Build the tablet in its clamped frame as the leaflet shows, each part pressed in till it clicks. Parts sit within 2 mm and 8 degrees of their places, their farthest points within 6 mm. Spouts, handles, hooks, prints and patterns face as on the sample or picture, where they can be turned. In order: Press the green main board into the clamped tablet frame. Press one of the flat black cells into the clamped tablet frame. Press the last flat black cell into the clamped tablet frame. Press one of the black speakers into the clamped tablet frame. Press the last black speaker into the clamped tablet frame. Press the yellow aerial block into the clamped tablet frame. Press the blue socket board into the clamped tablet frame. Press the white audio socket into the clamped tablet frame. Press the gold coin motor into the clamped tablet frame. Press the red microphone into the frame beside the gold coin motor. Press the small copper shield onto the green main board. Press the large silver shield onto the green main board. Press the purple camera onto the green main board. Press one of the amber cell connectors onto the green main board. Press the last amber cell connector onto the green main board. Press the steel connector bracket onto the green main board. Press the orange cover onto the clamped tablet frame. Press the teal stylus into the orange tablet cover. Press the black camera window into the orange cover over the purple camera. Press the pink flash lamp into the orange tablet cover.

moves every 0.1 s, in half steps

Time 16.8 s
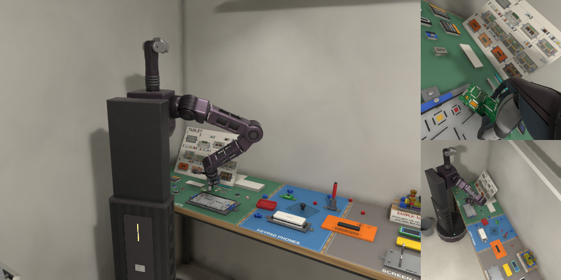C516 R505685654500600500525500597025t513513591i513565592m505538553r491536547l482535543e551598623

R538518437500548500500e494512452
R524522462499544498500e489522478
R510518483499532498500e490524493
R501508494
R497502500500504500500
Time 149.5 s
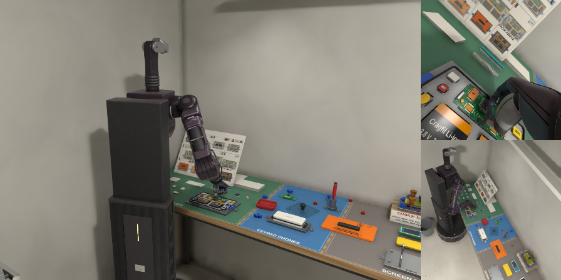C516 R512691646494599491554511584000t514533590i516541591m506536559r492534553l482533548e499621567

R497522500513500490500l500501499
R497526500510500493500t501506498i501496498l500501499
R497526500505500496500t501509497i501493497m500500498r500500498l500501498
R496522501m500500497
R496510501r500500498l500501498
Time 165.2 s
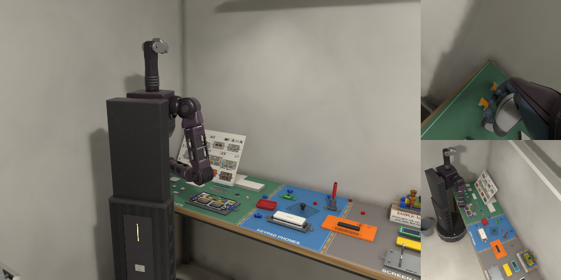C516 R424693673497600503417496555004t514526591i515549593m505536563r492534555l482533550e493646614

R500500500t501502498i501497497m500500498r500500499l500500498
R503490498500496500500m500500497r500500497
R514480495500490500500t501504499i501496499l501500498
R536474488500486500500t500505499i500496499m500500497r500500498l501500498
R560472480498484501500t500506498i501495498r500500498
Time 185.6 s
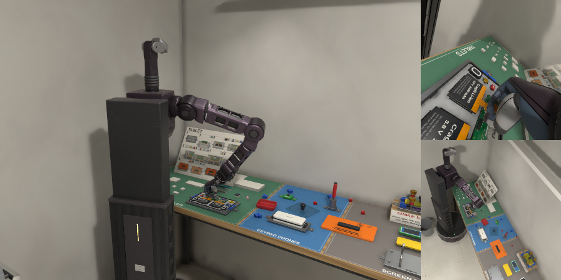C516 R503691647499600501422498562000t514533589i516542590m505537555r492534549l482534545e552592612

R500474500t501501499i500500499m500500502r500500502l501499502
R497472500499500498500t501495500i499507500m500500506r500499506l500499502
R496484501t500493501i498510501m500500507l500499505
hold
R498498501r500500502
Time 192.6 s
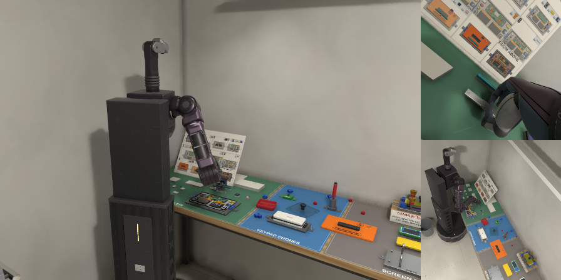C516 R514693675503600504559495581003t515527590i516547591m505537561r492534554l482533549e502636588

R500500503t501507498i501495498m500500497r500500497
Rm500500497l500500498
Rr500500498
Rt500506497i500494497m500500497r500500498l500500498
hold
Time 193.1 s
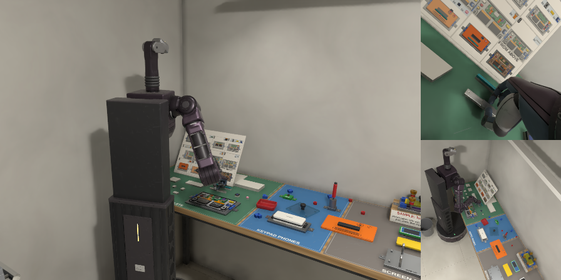C516 R514693676503600504559495581002t515528591i516548592m505537556r492533551l482533546e502636589

R497494500m500500498r500500498l500501498
R498482497
R497468480t501506497m500501498r500501498l500501498
R492460453e508466451
R490464423500502500500e502448426
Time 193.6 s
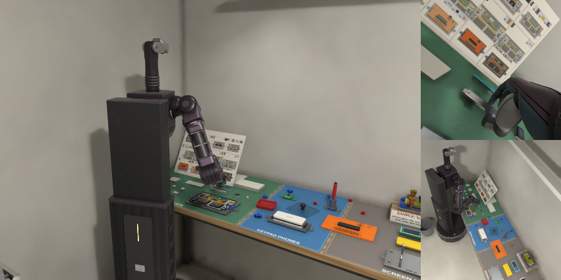C516 R513687671503600504559495581003t514528591i515548592m505537553r492534548l482534543e503633583

R486476395e486432405
R486490388r499501499l500501499e472426403
R488502397e464430419
R490514423e466448445
R492522453500502500500e474474472
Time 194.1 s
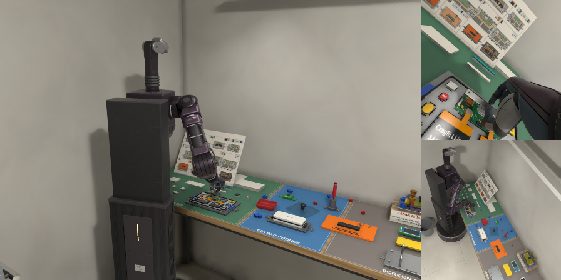C516 R510685644503600504560495580003t515528591i515548592m505538553r491535547l482535542e496616562

R496518481
R498510494
hold
hold
hold
R500506503
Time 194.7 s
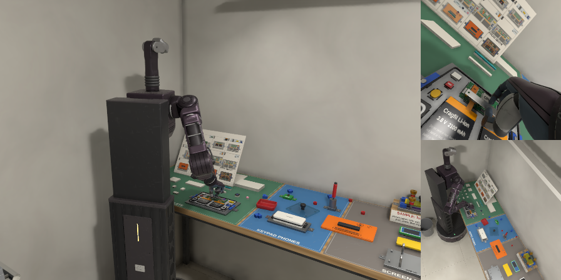C516 R509688641503600504560495579003t515528591i515548592m505538553r491535547l482535542e494615560

R501510504
R501510504
R500508503
hold
hold
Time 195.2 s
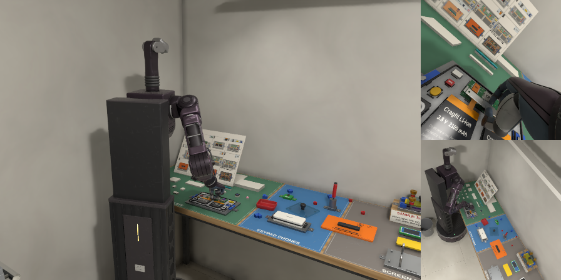C516 R510690642503600504560495579003t515528590i515548592m505538553r491535547l482535542e494616561

hold
hold
R498496501
R497494502500496500500
R497498502500494500500
hold
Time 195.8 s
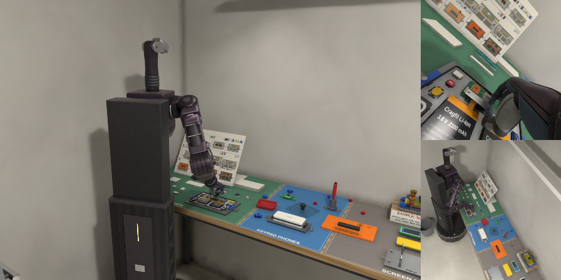C516 R510689642503600504559495581003t515528590i515548592m505538553r491535547l482535542e495615561

R500502503
R500502503
R498502501
R498502501
R498502501
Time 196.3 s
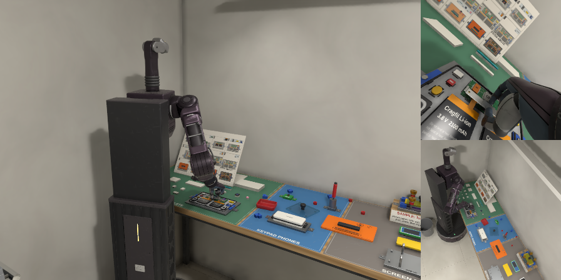C516 R510690642503600504558495581003t515528590i515548592m505538553r491535547l482535542e495615561

hold
hold
Rt501507496i502493496r500501500
Rt501506497i501494497
Rt500502499i500498499
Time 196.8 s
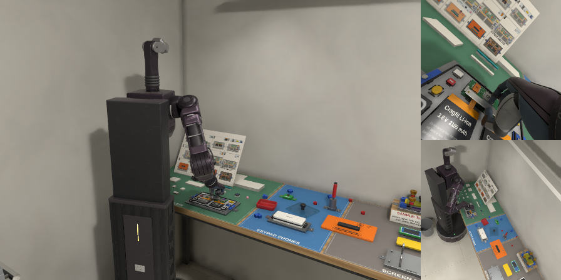C516 R510690642503600504558495581003t515528590i516548592m505538553r491536547l482535542e495615561

Rt500499500i500501500r500499500
R500502503t500496500i500503500
hold
Rt500499501i499504500m500499503r500499503l500499503
R498498501t500501500m500499506l500499502
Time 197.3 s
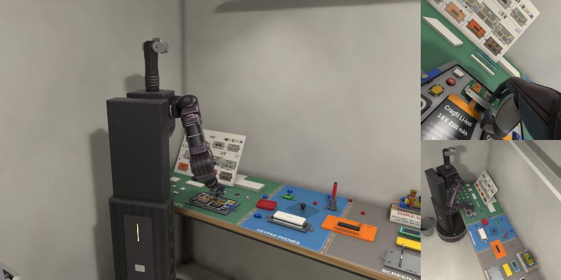C516 R510691642503600504558495581007t515525590i515551592m505538553r491535547l482535542e495616561

R497498500m500499506r500499506l501498504
R497498500m500500505l500499502
R497494500497500500500m500500504l501498503
R498490501494500502500t500505500i501494499r500500503l500499504
R500492503494500505500t500504500
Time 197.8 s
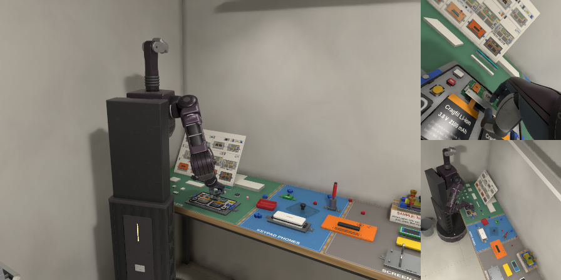C516 R509689641502600502558497581005t515527590i515552592m505536562r492533554l482532548e496615561

R501498504495500504500i501495500
Rt500502500i500495500
Rt500502500i500495500
R498506501t500503500
R498512501t500504500
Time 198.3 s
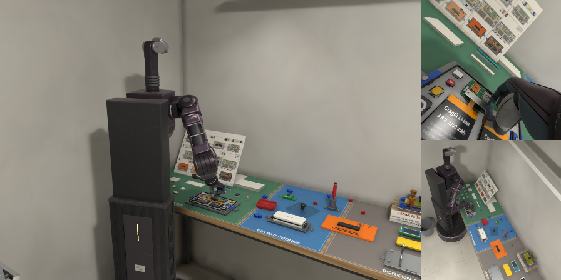C516 R510689641500600500558499581000t515531590i516544592m505536562r492533556l482532550e498615562

R500516503t500504500
R498516501498500501500t500504500i500499500
R498520501
R498526501
R498526501
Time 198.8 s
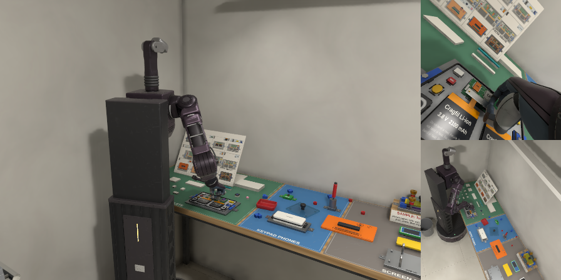C516 R510691641500600501558499581000t514534589i516543590m505536562r492533556l482532550e498616562

R498522501
R498512501t500502502
R498498501t500497501i499502502
R498484501t500496501i499504502
R498472501t500495500i499506501
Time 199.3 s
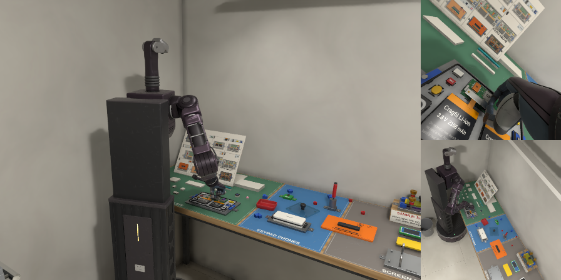C516 R510690641500600500559500581000t514532590i516544591m505536562r492533556l482532550e499615562

R496476501t500496500i499507500
R496490501t500497500
hold
hold
R501490502t500495500i499505500
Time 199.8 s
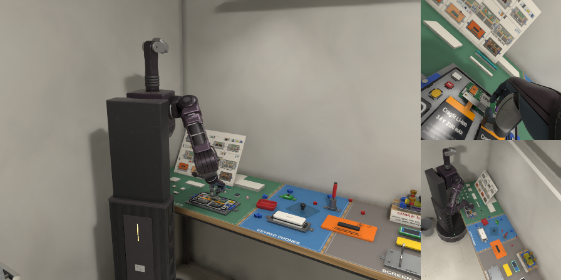C516 R510686641500600500558500581004t514527590i515552591m505536562r492533556l482532550e499614561

R505480496500498500500t500490500i499509500
R520472483t499491500i499508500e529460486
R533468470500498500500e523448478
R543474460e455468466
R550480453499498498500e395496466
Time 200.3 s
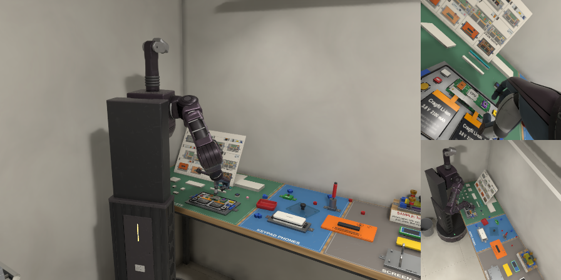C516 R515680636500600500557500582019t514518590i514561592m505536562r492533556l482532550e499605556

R553482448499498498500e389508478
R560482440499496498500e420504490
R566486441e454500495
R559492448502496499500e479500498
R544494459e492498499
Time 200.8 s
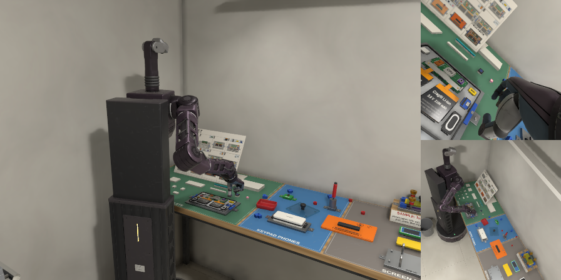C516 R532676619500600500555500583019t513517590i514561592m505536562r492533556l482532550e481606553

R530496473e497500500
R516498485
Re503500500
hold
R497500502
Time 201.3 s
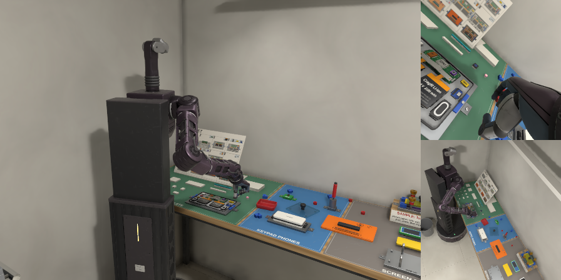C516 R537675615500600500555499584019t513517590i514561592m505536562r492533556l482532550e481605553

hold
hold
hold
B498497501
B494491503
R500500500500498500500 B488483505
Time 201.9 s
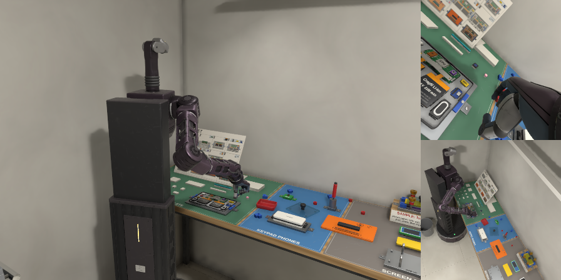C516 R537675615500600500554500584019t513517590i514561592m505536562r492533556l482532550e483605552

B483475506
B479469508
B474463510
R501500502 B471458512
B468452514
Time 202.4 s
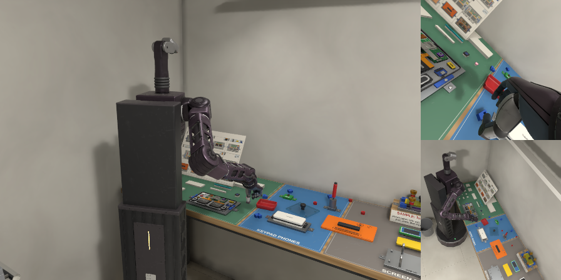C516 R552675602500600500551500586019t513517590i514561592m505536562r492533556l482532550e500605537

B466449514
B463445515
B462444515
B460442516
B461442516
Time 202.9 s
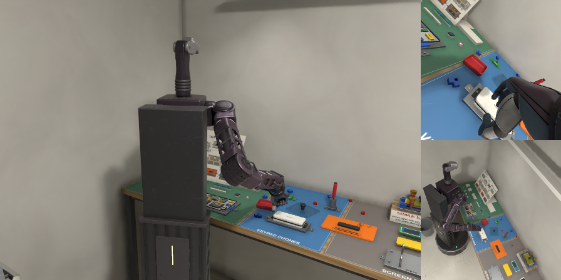C516 R575675584500600500546499589019t513517590i514561592m505536562r492533556l482532550e529605515

B461442516
B463445515
B464448515
B467451514
B470455512
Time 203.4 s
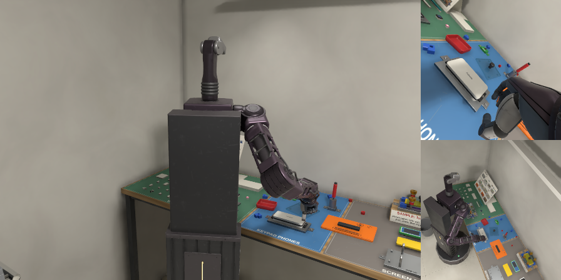C516 R604675565500600501540499591019t513517590i514561592m505536562r492533556l482532550e559605495

B474461511
B478468509
B481473507
B486480505
B491487504
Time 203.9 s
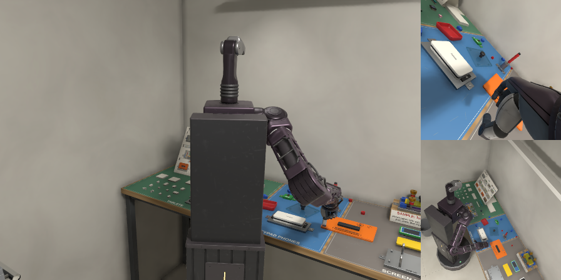C516 R619675555500600501538499593019t513517590i514561592m505536562r492533556l482532550e576605484

hold
hold
hold
hold
hold
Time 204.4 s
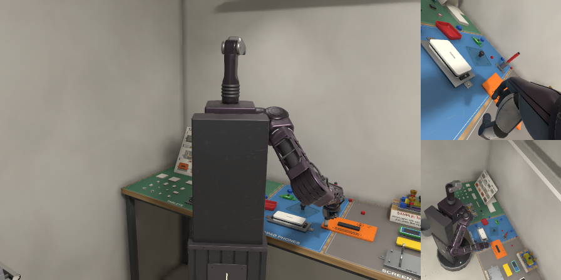C516 R620675555500600500537499593019t513517590i514561592m505536562r492533556l482532550e578605483

R506492505
R515484514500502500500
R534486529500504500500e513532520
R555492544500506500500e514564542
R575500556499510498500e524584565
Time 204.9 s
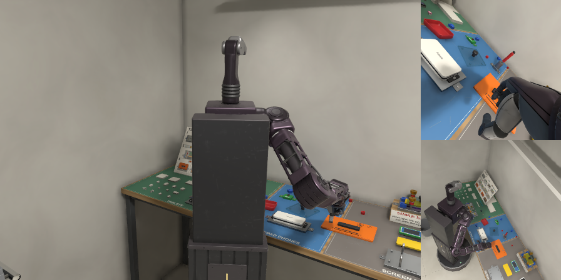C516 R628673560500600501540499592019t513517590i514561592m505536562r492533556l482532550e581611488

R585510564499512498500e540578577
R589522566500512500500e557558580
R586532565500512500500
R570542553499512498500
R550550537499512498500e538518554
